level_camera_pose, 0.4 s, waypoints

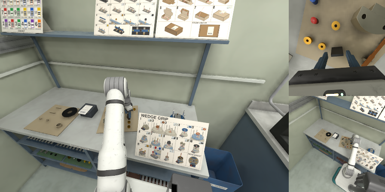R -146 721 717, 0 100 -1, -56 1 83, 56. Base. Head -77 36. Camera 780, 0 59 81, 100 0 0
R464680429500600499444501583056 B500500500 E500500

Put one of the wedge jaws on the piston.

R464684429500600499443501583056
